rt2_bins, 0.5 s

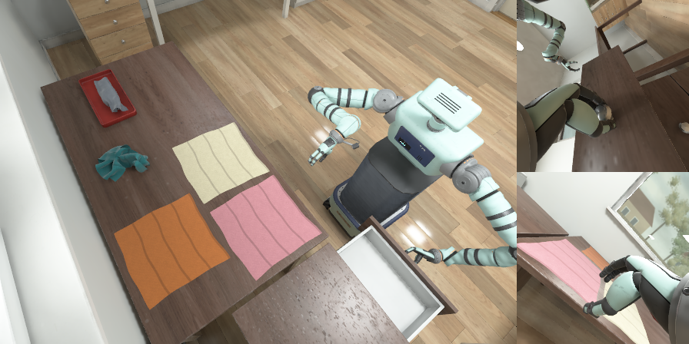R 555 -170 951, 42 6 -91, 91 1 42, 52, tips 13 7 105, 18 72 105, 3 72 105. L 393 362 693, 97 3 -22, -10 94 -33, 17, tips 13 -25 104, 18 -57 105, 3 -52 105. Base. Camera 1154 200 1965, -31 -39 -87, -84 55 5

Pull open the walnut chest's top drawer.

0 128 128 128 128 128 128 89 128 128 128 128 128 128 128 128 128 118 128 128 128 128 128 248 128 128 128 128 128 128 128 128 128 128 128 128
